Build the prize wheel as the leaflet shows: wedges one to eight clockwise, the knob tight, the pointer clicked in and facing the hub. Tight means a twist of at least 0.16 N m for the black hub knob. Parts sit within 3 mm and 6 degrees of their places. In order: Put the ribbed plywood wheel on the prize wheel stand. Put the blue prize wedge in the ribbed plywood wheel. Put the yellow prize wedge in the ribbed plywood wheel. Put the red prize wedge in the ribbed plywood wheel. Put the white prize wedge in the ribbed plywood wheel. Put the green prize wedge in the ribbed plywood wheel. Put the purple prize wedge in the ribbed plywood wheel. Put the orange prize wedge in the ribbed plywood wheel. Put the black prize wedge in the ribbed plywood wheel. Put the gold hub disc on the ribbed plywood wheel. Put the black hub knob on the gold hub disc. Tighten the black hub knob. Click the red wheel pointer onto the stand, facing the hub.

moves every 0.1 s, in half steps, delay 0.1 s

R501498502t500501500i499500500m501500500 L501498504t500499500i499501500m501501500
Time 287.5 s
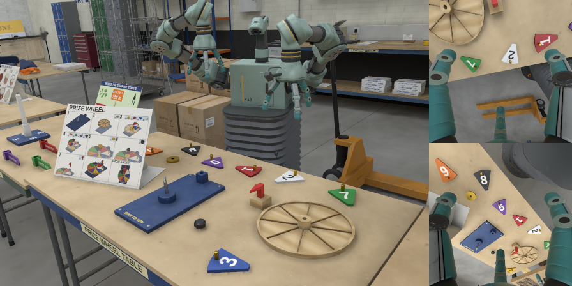C520 R493557624500600500590500456142t500418647i571541647m429541647e445526667 L561574529500600500410500544142t500582647i571459647m429459647e606530582

R490494506t500509500i492496500m508496500 Lt500491500i492505500m508505500
R476488513500502500500t500512500i490494500m510494500 L501496502t500488500i490506500m510506500
R451486523t500511500i491494500m509494500 Lt500489500i490505500m510505500
R430486535500504500500t500508499i491495499m509495499 L499496504t500492500i491505500m509505500
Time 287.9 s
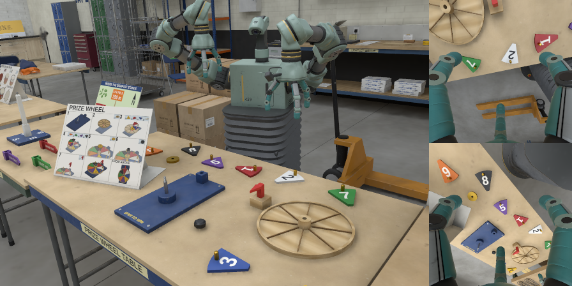C520 R490556625500600500589500455128t500428647i562536647m438536647e444525669 L561574529500600500410500544128t500572647i562464647m438464647e606530582

R405488545500504500500t500506500i491495500m509495500 Lt500494500i490505500m510505500
R385492552500506500500t500505500i491495500m509495500 Lt500495500i490506500m510506500
R373494556500508500500t500506500i490494500m510494500 Lt500495500i491506500m509506500
R371496557500508500500t500507500i490494500m510494500e472502608 Lt500493500i490506500m510506500
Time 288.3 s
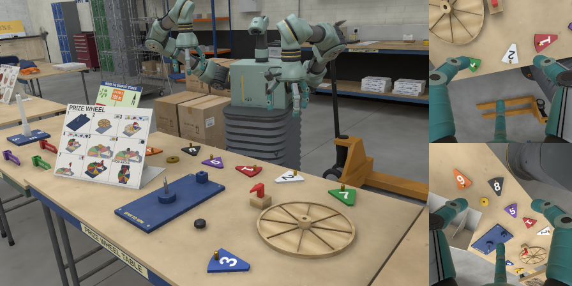C520 R472555633501600500588499452107t500436647i552530647m448530647e437525683 L561574529500600500410500544106t500564647i551470647m449470647e606530582

R371496557500506502500t500508500i490494500m510494500 Lt500492500i490506500m510506500
R371496557500506502500t500508500i490494500m510494500 Lt500492500i490506500m510506500
R371498557500506502500t500508500i490494500m510494500 Lt500492500i490506500m510506500
R369502557500508502500t500508500i490494500m510494500 Lt500492500i489506500m511506500
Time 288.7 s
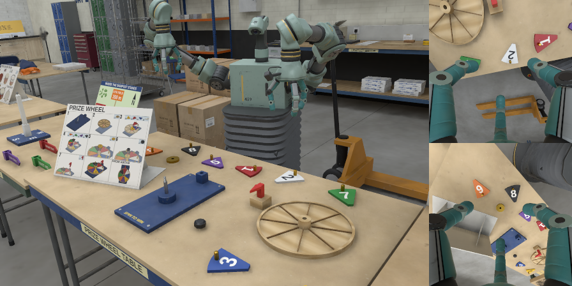C520 R448554643501600500586499449082t500446647i540523647m460523647e433527703 L561574530500600500410500544082t500555647i540477647m460477647e606530582

R369506557500508502500t500508500i489494500m511494500 Lt500491500i495502500m505502500
R371510555501506502500t500511500i489494500m511494500 Lt500489500i495503500m505503500
R385516551501506502500t500512500i489494500m511494500 Lt500488500
R401522544501506502500t500512500i491494500m509494500 Lt500499499i497502499m503502499
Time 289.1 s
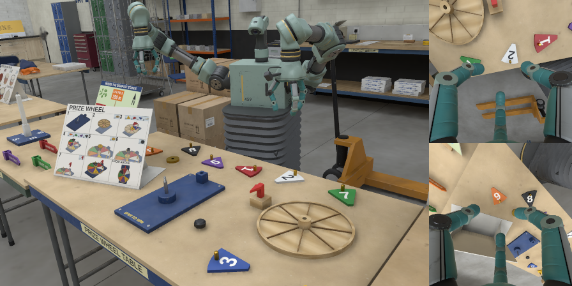C520 R421557655501600500583498445052t500459647i526515647m474515647e431530717 L560574530500600500410500544060t500541647i532482647m468482647e606530582

R424528533t500512500i495497500m505497500 Lt500491498i486508496m514508496
R447532524t500513500i496498500m504498500 Lt500496500i499500500m501500500
R470530515499502504500t500501499i497498499m503498499 Lt500490498i491505497m509505497
R486522509t500508497i487493494m513493494 Lt500499501i506496502m494496502
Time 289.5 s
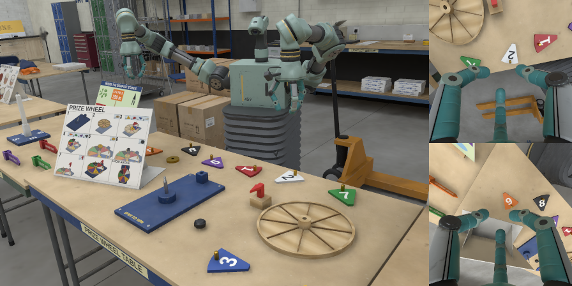C520 R409563659501600500582499443034t500472647i520512647m480512647e429534721 L560574530500600500410500544046t500534646i525485646m475485646e606530582

R497510503t500505500i499500500m501500500 Li505497501m495497501
Rt500509498i492496497m508496497
Rt500515495i486492492m514492492
Rt500500501i505502502m495502502
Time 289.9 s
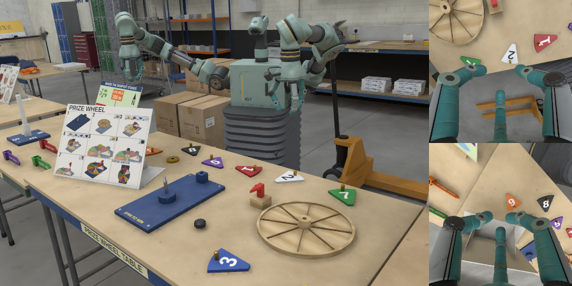C520 R408565660500600499582500443013t500481644i511507643m489507643e428536721 L560574530500600500410500544053t500535647i530483646m470483646e606530582

hold
Rt500492504
hold
L503498503
